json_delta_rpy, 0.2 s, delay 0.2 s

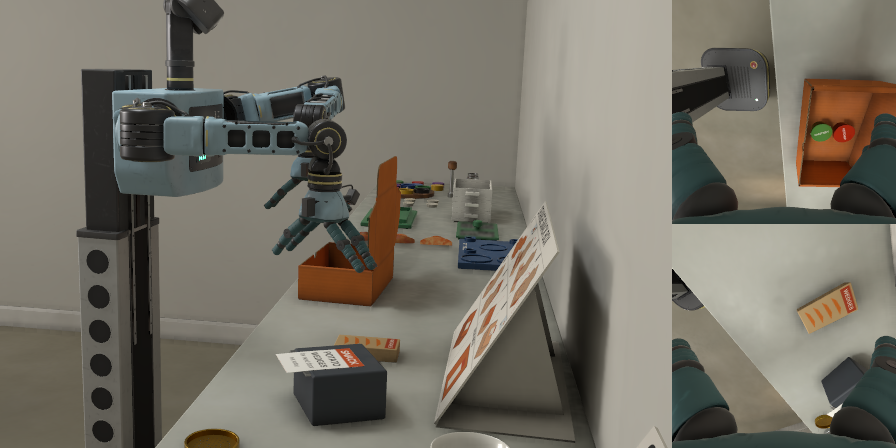R 502 -397 152, 0 0 -100, 91 -42 0, 112, tips 18 -95 113, 19 92 114, -19 95 113, -19 -93 114. L 339 83 151, 0 0 -100, 100 1 0, 112, tips 19 92 115, 19 -93 114, -19 -94 113, -19 92 115. Base. Camera 855 -1761 502, -23 95 -19, 97 24 2

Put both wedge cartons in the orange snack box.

{"right": {"position": {"x": 0.5, "y": -1.0, "z": -0.6}}, "left": {"position": {"x": 0.5, "y": -1.0, "z": -0.1}}, "base": {"forward": 6.7, "left": -28.3, "turn_left": 0.2}}
